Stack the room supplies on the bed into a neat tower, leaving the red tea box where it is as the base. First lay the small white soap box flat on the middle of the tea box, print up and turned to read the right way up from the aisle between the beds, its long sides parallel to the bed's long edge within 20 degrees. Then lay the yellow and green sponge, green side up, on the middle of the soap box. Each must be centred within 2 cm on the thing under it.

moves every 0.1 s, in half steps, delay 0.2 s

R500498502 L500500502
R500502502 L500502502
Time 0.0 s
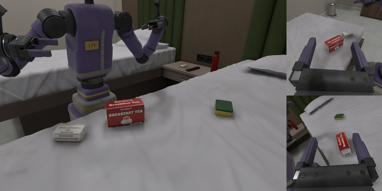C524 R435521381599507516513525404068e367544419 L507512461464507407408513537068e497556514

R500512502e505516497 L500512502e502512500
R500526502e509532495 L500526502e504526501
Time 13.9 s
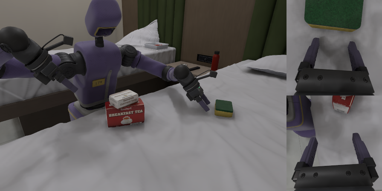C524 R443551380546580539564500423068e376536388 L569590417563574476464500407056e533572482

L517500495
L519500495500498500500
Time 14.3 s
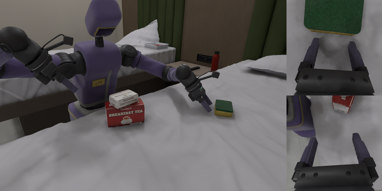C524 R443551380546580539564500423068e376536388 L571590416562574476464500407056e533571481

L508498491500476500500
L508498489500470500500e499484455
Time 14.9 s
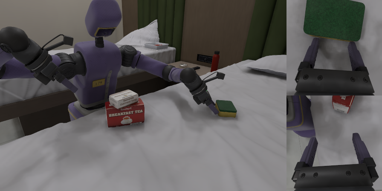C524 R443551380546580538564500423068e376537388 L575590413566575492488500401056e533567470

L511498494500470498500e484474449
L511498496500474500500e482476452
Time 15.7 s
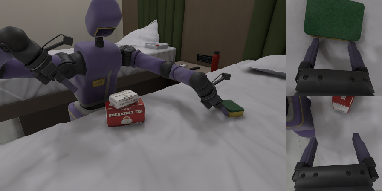C524 R443551380546580539564500423068e376537388 L580590410565574515523500403056e529559455

hold
L497498504
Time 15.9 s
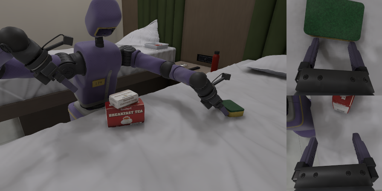C524 R443551380546580539564500423068e376537388 L580590410565574515523500403056e529559455

hold
L497498506
hold
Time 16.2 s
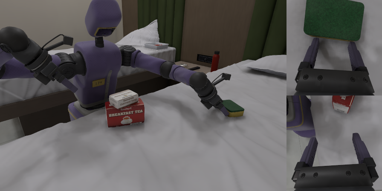C524 R443551380546580539564500423068e376537388 L580590410565574515523500403056e529559455

L497498506
hold
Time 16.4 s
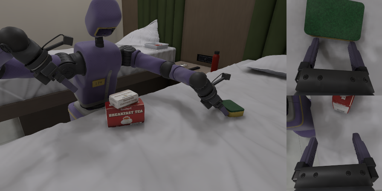C524 R443551380546580539564500423068e376537388 L580590410565574515523500403056e529559455

hold
L495486503500500500512
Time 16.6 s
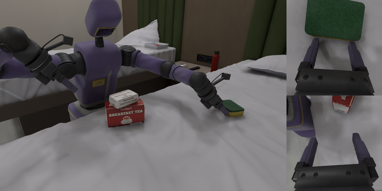C524 R443551380546580539564500423068e376537388 L580590410565574515523500403056e529559456

L491472503e501478494
L489452502e503464496
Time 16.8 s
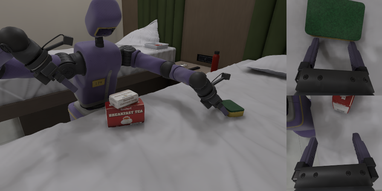C524 R443551380546580539564500423068e376537388 L580589410565574515523500403056e529559456

L491438503500504500500e504458499
L495450503500516500500e510468516
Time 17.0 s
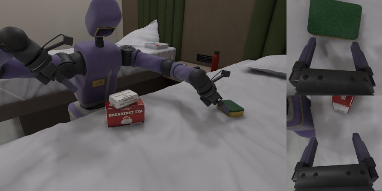C524 R443551380546580539564500423068e376536388 L579586410565574516523500403068e530557456

L501472504500530500500e515484531
L507484505500536500500
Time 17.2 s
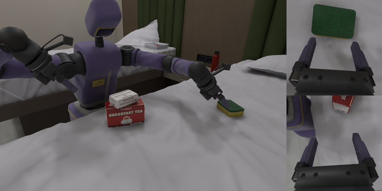C524 R442551380546580539564500423068e376537388 L578579410566574513520500402068e531552457

L507486505500536500500
L505488505500538502500
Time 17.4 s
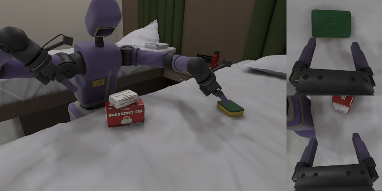C524 R443551380546580539564500423068e376536388 L579577410567574505507501400068e533550461

L507490505498538502500
L509490506498536500500
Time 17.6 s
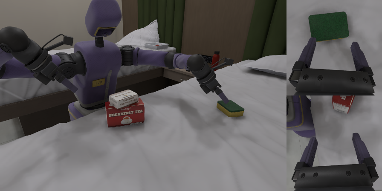C524 R443551380546580539564500423068e376536388 L580575410567574496493501400068e535549465

L507490505500536500500
L507490505500538500500
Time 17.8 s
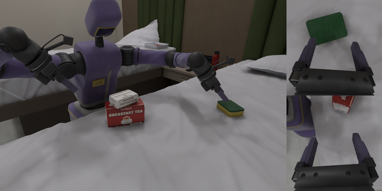C524 R443551380546580539564500423068e376536388 L580574410566574488482500402068e536549470

L507492505498538500500
L507492505498536500500
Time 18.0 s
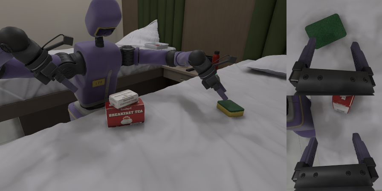C524 R443551380546580539564500423068e376536388 L581573411563574479468500405068e537549474

L509492508500536500500
L509492508500536500500
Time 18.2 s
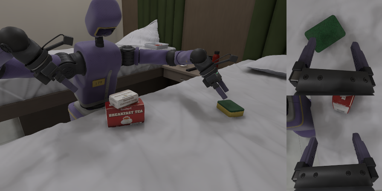C524 R443551380546580539564500423068e376536388 L582573411560574470454500411068e537550478

L507494507500536500500
L507496507500538500500
